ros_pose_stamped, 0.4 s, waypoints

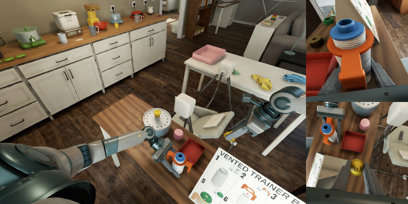R 626 -49 269, 3 31 -95, 99 -11 0, 33. L 485 91 20, -7 -85 -53, -100 9 0, 61. Base. Camera 128 44 808, 63 38 -68, 52 -85 0
right_pose: {position: {x: 0.6258, y: -0.0486, z: 0.2695}, orientation: {x: -0.736, y: -0.657, z: -0.119, w: 0.107}}
right_gripper: {position: 0.0335}
left_pose: {position: {x: 0.4852, y: 0.0914, z: 0.0204}, orientation: {x: 0.590, y: -0.644, z: 0.329, w: 0.359}}
left_gripper: {position: 0.0611}
base: {forward: 0.0000, left: 0.0000, turn_left: 0.000}

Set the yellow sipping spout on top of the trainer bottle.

right_pose: {position: {x: 0.5603, y: 0.0363, z: 0.2383}, orientation: {x: -0.765, y: -0.623, z: -0.128, w: 0.103}}
right_gripper: {position: 0.0257}
left_pose: {position: {x: 0.4852, y: 0.0918, z: 0.0204}, orientation: {x: 0.590, y: -0.644, z: 0.330, w: 0.359}}
left_gripper: {position: 0.0488}
base: {forward: -0.0001, left: 0.0000, turn_left: 0.000}
